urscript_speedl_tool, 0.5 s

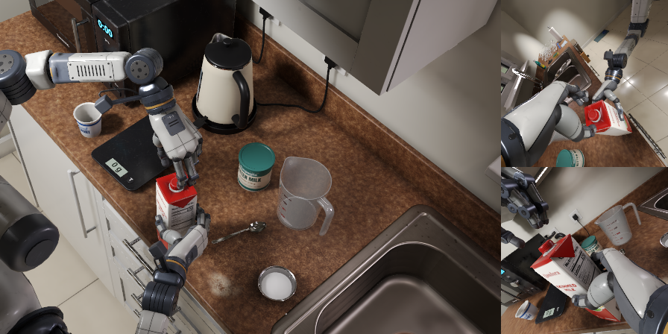R -67 1118 735, -40 26 88, 91 -2 42, 61, tips 14 9 124, 21 85 125, 4 85 126, -12 86 122, -27 88 110. L -70 978 744, 4 100 -3, -62 4 79, 50, tips 15 -14 124, 24 -80 125, 6 -79 125, -10 -40 66, -21 -39 60. Camera 1248, 7 79 61, 100 -8 0

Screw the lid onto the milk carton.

speedl(in_tool([0.000, 0.000, 0.000, 0.00, 0.00, 0.00]), a=5) # right
rq_move(0) # right
set_thumb([0.003, -0.076, -0.004]) # right
set_index([0.000, 0.053, -0.001]) # right
set_middle([0.000, 0.052, -0.002]) # right
set_ring([-0.001, 0.045, 0.000]) # right
set_little([0.002, 0.020, -0.009]) # right
speedl(in_tool([0.040, 0.104, -0.030, 0.22, -0.05, -0.29]), a=5) # left
rq_move(121) # left
set_thumb([0.000, 0.000, 0.000]) # left
set_index([0.000, 0.000, 0.000]) # left
set_middle([0.000, 0.000, 0.000]) # left
set_ring([0.000, 0.000, 0.000]) # left
set_little([0.000, 0.000, 0.000]) # left
